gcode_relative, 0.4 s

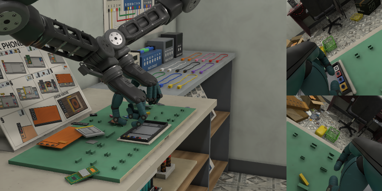R 168 -229 55, 0 -6 -100, -100 3 0, 5, tips 18 32 107, 18 62 108, 6 43 74, -10 40 66. L 138 -33 46, 0 5 -100, 100 -1 0, 5, tips 18 -32 107, 18 -61 108, 7 -43 73, -10 -40 65. Base. Camera -336 1023 419, 37 -90 -24, -93 -38 -1

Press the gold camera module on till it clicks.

T1 G91 G1 X0.0 Y0.0 Z0.0 A0.0 B0.0 C0.0 S4.7
T1 M100 (thumb) 3.1 2.5 1.4
T1 M100 (index) 0.2 3.1 1.0
T2 G91 G1 X0.9 Y-0.2 Z0.4 A0.0 B0.0 C0.0 S5.5
